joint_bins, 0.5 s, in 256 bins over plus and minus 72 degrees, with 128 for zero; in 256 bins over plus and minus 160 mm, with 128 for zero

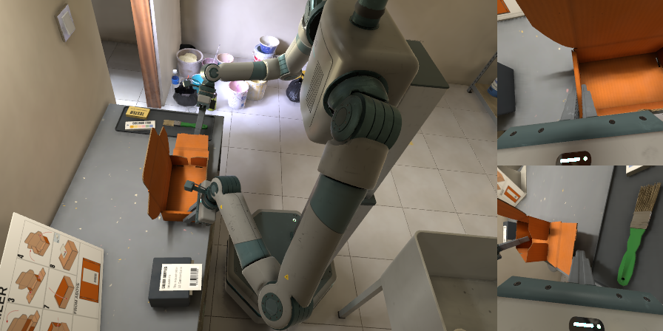R joints -3 36 -12 108 69 -72 20, 452 -225 43, 16 63 -76, 0 -77 -64, 0. L joints 17 39 -61 124 12 -78 71, 448 147 30, 44 -13 -89, 1 -99 15, 9. Torso joints 870. Base. Camera 363 722 1012, -10 -64 -76, -99 1 12

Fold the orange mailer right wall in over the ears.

133 128 126 142 119 118 145 0 130 125 126 127 125 120 126 9 128 128 128 128
